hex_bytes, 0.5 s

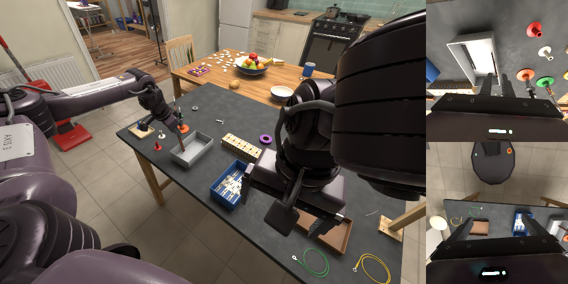R 113 313 144, 0 100 0, -87 0 50, 110. L -152 521 596, 28 93 23, -66 1 75, 20. Camera 634, 0 70 72, 100 0 0

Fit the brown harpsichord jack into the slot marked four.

8008008008008008000008487DC8BF8B75C6501D1D
